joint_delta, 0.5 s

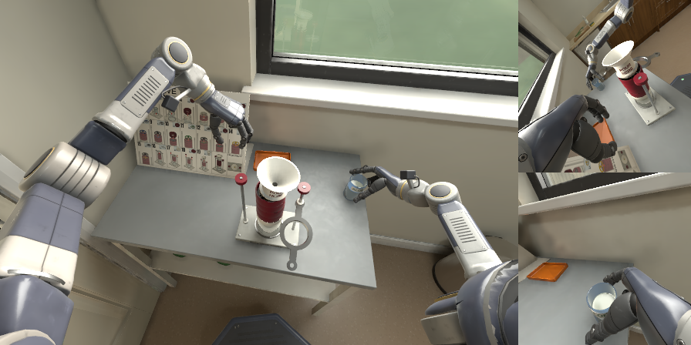R joints 87 45 -84 70 98 -46 -11, 517 -366 59, 18 68 -71, 97 -26 0, 96, tips 15 -9 124, 23 101 126, 6 103 125, -10 40 66, -21 39 59. L joints 12 79 -61 46 97 -92 -72, 570 27 243, 0 0 -100, 26 97 0, 44, tips 15 -18 124, 24 -77 125, 6 -76 125, -10 -40 66, -21 -39 59. Torso joints 608. Base. Head -5 52. Camera 109 -8 683, 62 -5 -79, -9 -100 0

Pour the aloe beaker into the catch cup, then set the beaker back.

R499499500499500500499469t500517500i501486500m500478500r500500499l500500500 L500500500500500500500499t499500500i500499500m500500500r500500500l500499499 B500500500
